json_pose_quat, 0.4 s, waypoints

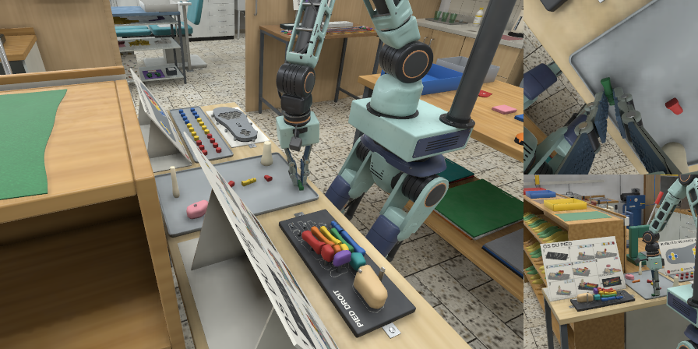R 363 56 890, -16 -5 -99, 95 -27 -14, 11. Base. Camera 764 697 1389, -34 -76 -55, -92 39 3
{"arm": {"position": [0.363, 0.056, 0.890], "rotation": [0.028, -0.793, -0.603, 0.078], "gripper": 0.011}, "base": [0.000, 0.000, 0.000]}

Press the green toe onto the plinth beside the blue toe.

{"arm": {"position": [0.363, 0.060, 0.892], "rotation": [0.027, -0.792, -0.605, 0.078], "gripper": 0.008}}
